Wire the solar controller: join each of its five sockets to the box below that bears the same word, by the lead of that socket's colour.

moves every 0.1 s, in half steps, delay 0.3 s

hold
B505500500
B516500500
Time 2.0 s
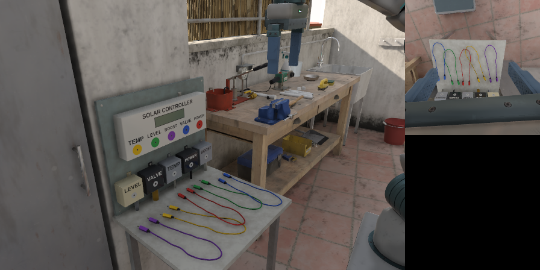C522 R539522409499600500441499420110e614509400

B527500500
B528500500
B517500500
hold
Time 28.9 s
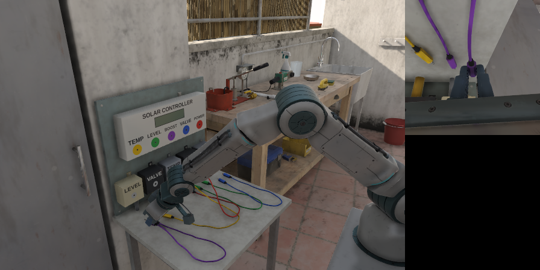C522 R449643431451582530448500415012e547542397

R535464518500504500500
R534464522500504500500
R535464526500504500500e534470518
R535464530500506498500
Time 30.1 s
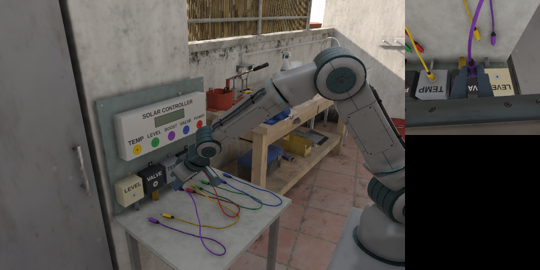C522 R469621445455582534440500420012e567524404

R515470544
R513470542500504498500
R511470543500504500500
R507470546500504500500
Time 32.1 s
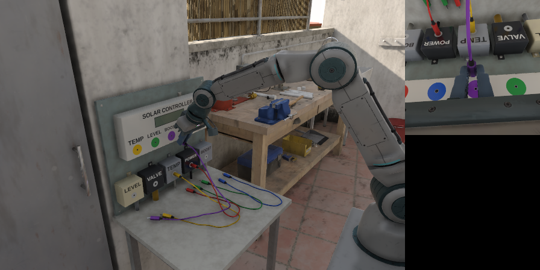C522 R472597481459583538433500426012e571523420

hold
R500498502
R495492505
R489484507
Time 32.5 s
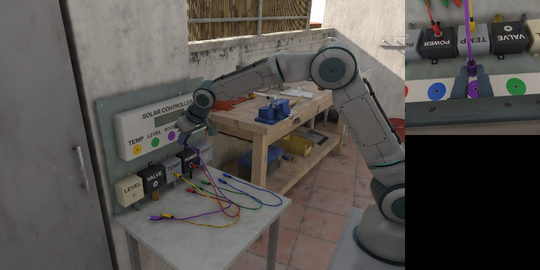C522 R472597480459583538433500426012e571523420

R488482509
R488482509
R488490511
R488496511
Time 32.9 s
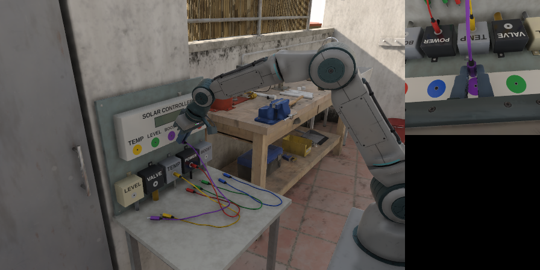C522 R471595481459583538433500426012e571523421

R488500511
R488500511
R485498514
R484498518
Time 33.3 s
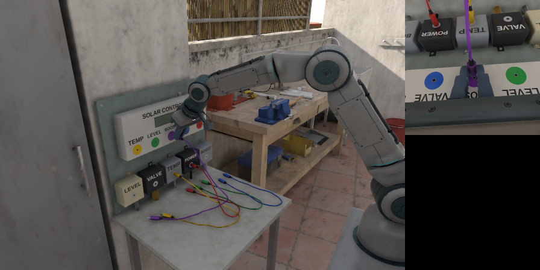C522 R468593483459583537433500426012e569524422

R480498519
R480498519
R480498519
R482498519503500505500
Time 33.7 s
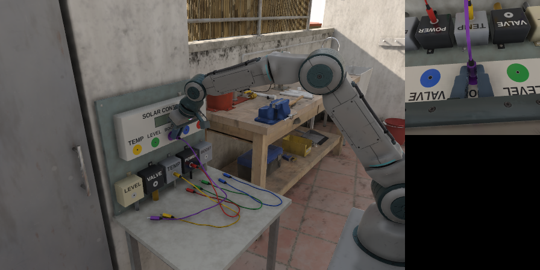C522 R466593485459584537433500426012e566527424

hold
hold
R479498524
R476498527
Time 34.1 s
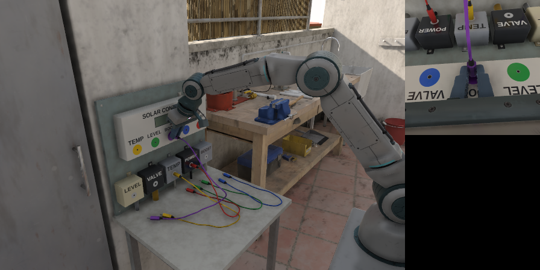C522 R465593486461585536433500426012e565528425

hold
hold
hold
R482496519
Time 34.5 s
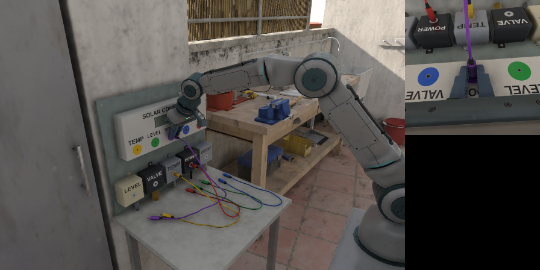C522 R464593487461585535433500426013e564529426

R485496516
R490496511
R498496507
R502498501
R506498499
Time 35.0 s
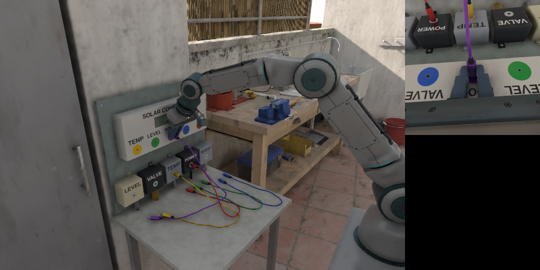C522 R464593487461585535433500426012e564529426

hold
R506496500
R506496499
hold
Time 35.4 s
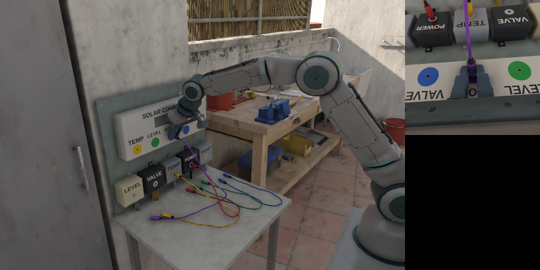C522 R464593487459583537433500426012e566527425

R506496499500500500516
R504496501
R500496502
hold
R500502500
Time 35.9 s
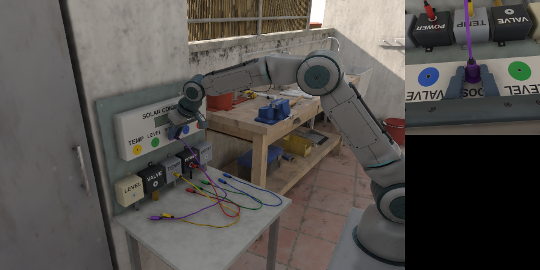C522 R465593486459583537433500426028e566527425

hold
hold
hold
hold
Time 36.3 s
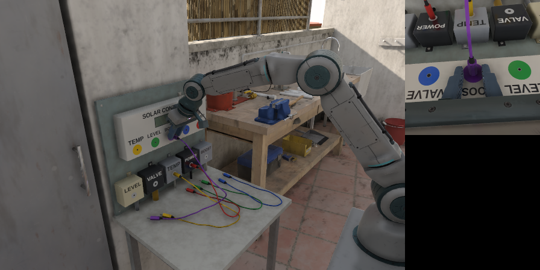C522 R465593487459583537433500426028e566527425

R509484494
R518470489
R532464490
R543470497
R549482506500502500500
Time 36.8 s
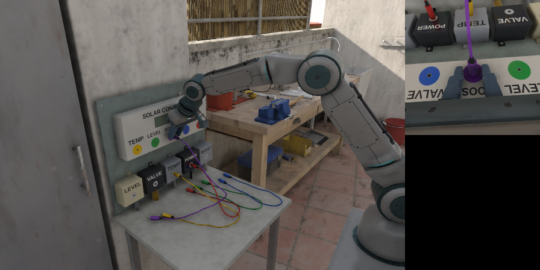C522 R465592486459583537433500426028e567527424

R551494514
R550506516
R549514514
R549520512500502500500
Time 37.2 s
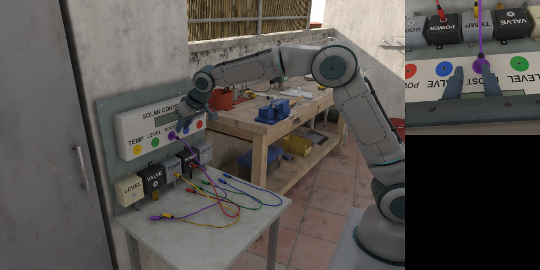C522 R473585485459583537433500426028e574521422

R547524513
R543528514500502500500
R540532513
R538536511500502500500
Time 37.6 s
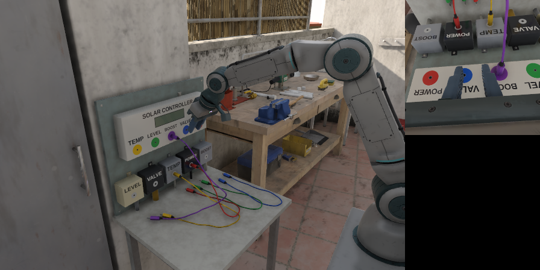C522 R484588489459583538432500427028e581518422

R535538510
R535540510500502500500
R535542510500502500500
R533544510500502500500
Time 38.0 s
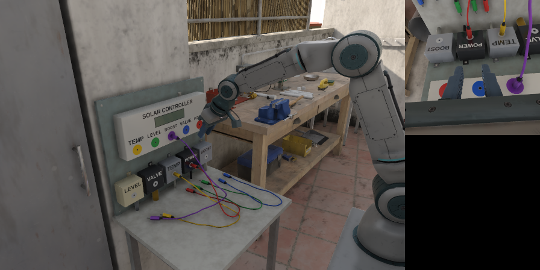C522 R493595491459583538431500427028e585516422

R532546511500502500500
R529548509500502500500
R527546508500502500500
R525546508502502500500
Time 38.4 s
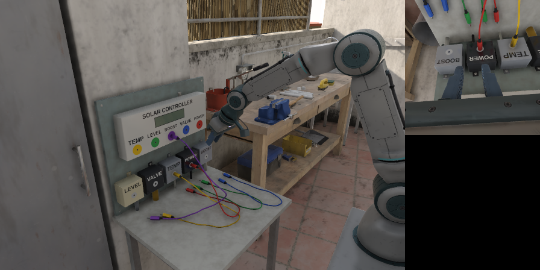C522 R500604493459583539430500428028e587516423

R525548508502502500500
R522550507500502500500
R522550507
R520550507500502502500
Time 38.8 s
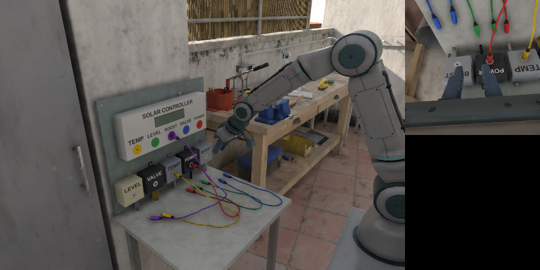C522 R506614496460582540429500429028e586517425

R518552508
R515552509500502500500
R513550509
R510550508500502500500
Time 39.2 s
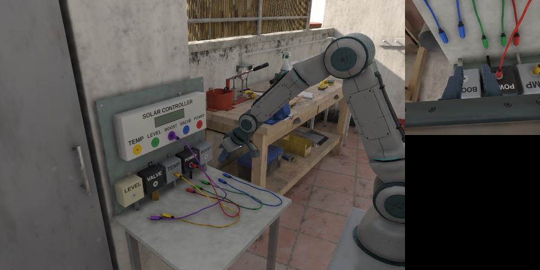C522 R510623497460582541428500430028e583519428

R508550506
R504544507
R502538508
R499522504
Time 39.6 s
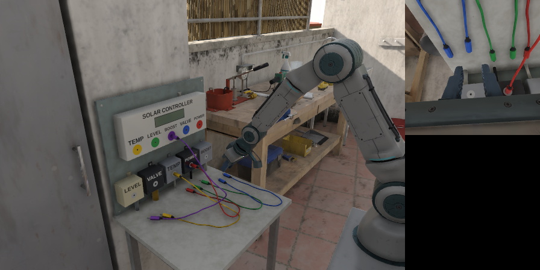C522 R513636499461582542427500431028e578522433

R498508500
hold
hold
R496510507
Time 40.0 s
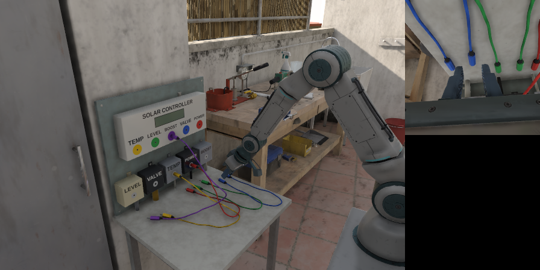C522 R514643501461582542427500432028e574526437

R489522515
R486530520
R486530520
R486528518
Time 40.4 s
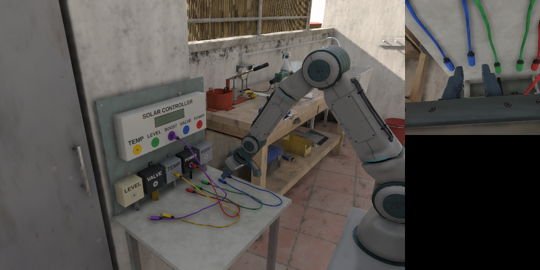C522 R513644501461582542427500432028e574526437

R487526516
R492516508
hold
hold
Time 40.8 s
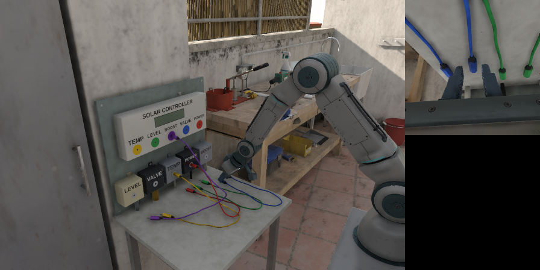C522 R511650504461582542427500432028e569532442

R500500500500500500472
hold
hold
hold
